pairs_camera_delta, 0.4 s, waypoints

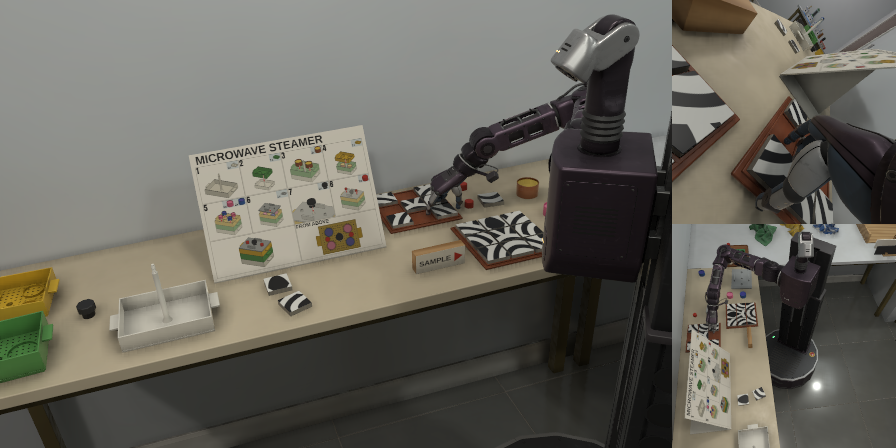R 278 -41 1668, 3 74 67, -96 20 -18, 48, tips 13 -2 104, 13 81 106, 5 36 61, -9 35 53, -18 33 47. Base. Camera 853, -8 -86 -50

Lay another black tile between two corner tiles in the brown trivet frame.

position x=+0 y=-2 z=-2 rotation rx=-0.1 ry=+0.2 rz=+0.1 grip=-1 thumb thumb_x=+0 thumb_y=+0 thumb_z=+0 index index_x=+0 index_y=+0 index_z=+0 middle middle_x=+0 middle_y=+0 middle_z=+2 ring ring_x=+0 ring_y=-1 ring_z=+3 little little_x=+0 little_y=+0 little_z=+2 | base forward=+0 left=+0 turn_left=+0.0
